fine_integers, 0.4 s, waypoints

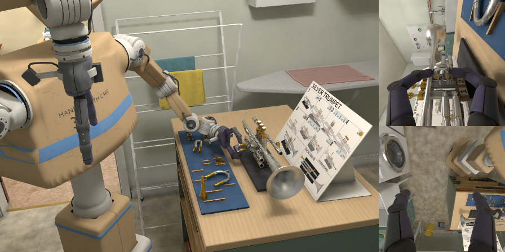R 297 -259 480, 0 0 -100, -57 82 0, 126, tips 0 -74 146, 0 74 147. L 368 433 90, 83 -56 0, 0 0 -100, 32, tips 0 24 130, 0 -24 130. Base. Camera 728 -716 784, -40 80 -44, 91 42 -6
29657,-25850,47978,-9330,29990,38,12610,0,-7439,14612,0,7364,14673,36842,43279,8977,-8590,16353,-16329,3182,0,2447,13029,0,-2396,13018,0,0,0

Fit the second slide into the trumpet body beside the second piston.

29636,-25862,47972,-9329,29989,55,12610,0,-7436,14613,0,7360,14675,38482,43117,8437,-8646,16392,-16272,1653,0,2055,12838,0,-1899,12918,-1,0,2
